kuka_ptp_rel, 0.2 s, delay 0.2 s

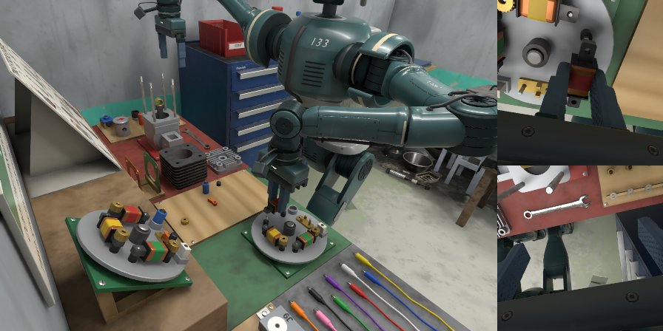R joints -14 121 29 117 -58 87 -143, 356 -322 259, 0 0 -100, 0 -100 0, 110. L joints 95 59 -103 119 -92 81 -120, 393 236 70, 0 0 -100, 0 -100 0, 21. Torso joints 347. Base. Camera 805 614 525, -54 -64 -54, -78 62 5

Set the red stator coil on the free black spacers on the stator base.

L: GRIP(0.0)
